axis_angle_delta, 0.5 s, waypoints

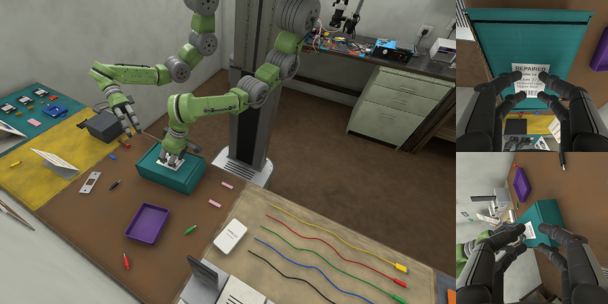R 574 -195 149, 34 77 -54, -22 -49 -84, 18, tips 19 -17 147, 18 17 147, -18 17 147, -18 -17 147. L 578 -17 98, 8 -30 -95, 99 10 5, 25, tips 19 17 147, 18 -24 149, -18 -17 146, -18 17 147. Base. Camera 936 410 712, -59 -32 -74, -50 87 2

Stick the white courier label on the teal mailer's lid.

right position: 0.0 0.0 0.0; gripper: 1.8; index: 0.0 0.0 0.0; middle: 0.0 0.0 0.0; ring: 0.0 0.0 0.0
left position: -0.4 0.0 -0.7; rotation: -0.63 0.77 0.07 0.8; gripper: 2.3; thumb: 0.0 0.2 0.0; index: 0.0 0.4 -0.2; middle: 0.0 -0.2 0.1; ring: 0.0 0.2 0.0
base: 0.0 0.0 0.0
